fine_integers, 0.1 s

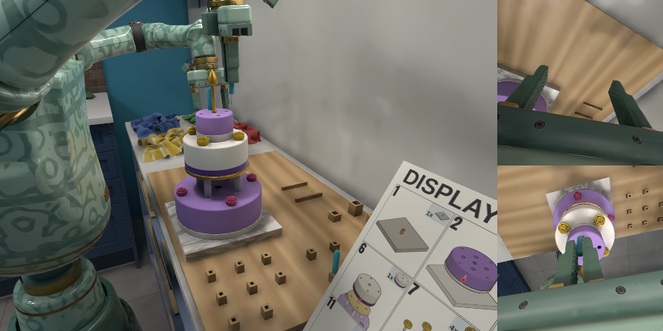R 428 -101 338, 4 0 -100, 9 -100 0, 9. L 452 195 193, 5 -18 -98, 94 34 -1, 80. Base. Camera 256 -721 431, 29 87 -40, 95 -32 -1
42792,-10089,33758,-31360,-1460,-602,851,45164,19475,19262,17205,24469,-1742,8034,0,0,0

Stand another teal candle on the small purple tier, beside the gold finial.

41803,-10205,33400,-31358,-1481,-585,0,45149,19452,19273,17207,24469,-1735,8034,-7,-2,0
